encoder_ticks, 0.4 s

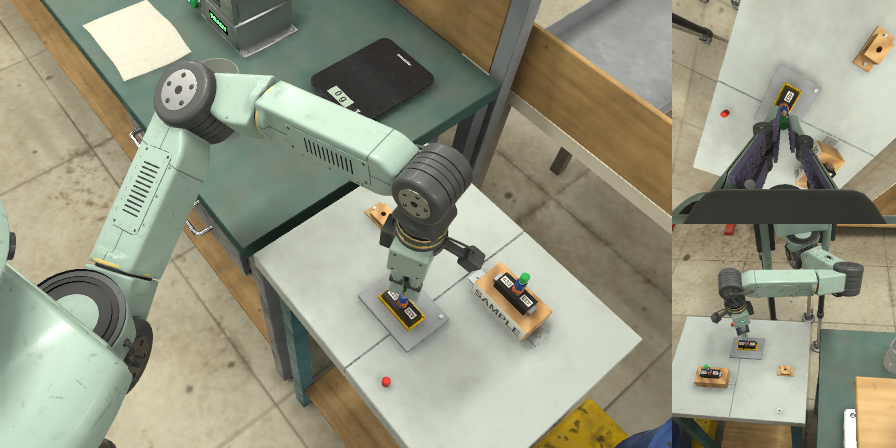R joints -18 115 72 104 61 100 -14, 560 -284 101, 0 0 -100, 98 20 0, 9. Torso joints 588. Base. Camera 181 -420 884, 43 30 -85, 59 -81 1
1841,3353,2864,3229,2746,3187,1894,9,588,0,0,2048

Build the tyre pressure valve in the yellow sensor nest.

1841,3351,2865,3232,2748,3185,1893,0,588,0,0,2048
